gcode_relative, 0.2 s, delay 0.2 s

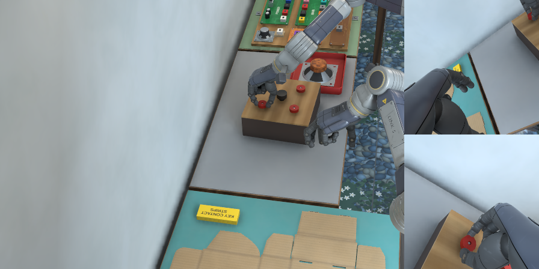R 605 -69 99, 0 1 -100, 98 -21 -1, 10, tips 16 29 123, 16 65 126, 7 44 64, -9 41 57, -21 41 51. L 402 186 191, 0 0 -100, -100 0 0, 84, tips 15 3 125, 24 -96 125, 7 -96 125, -10 -40 66, -21 -39 59. Base. Camera 424 1342 1288, 19 -71 -67, -98 -17 -10

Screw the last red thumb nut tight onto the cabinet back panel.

T1 G91 G1 X-0.1 Y-0.4 Z0.0 A0.0 B-0.1 C-20.5 S0.0
T1 M100 (ring) 0.4 1.7 -0.8
T2 G91 G1 X0.1 Y0.4 Z-0.1 A0.0 B0.0 C0.0 S83.9
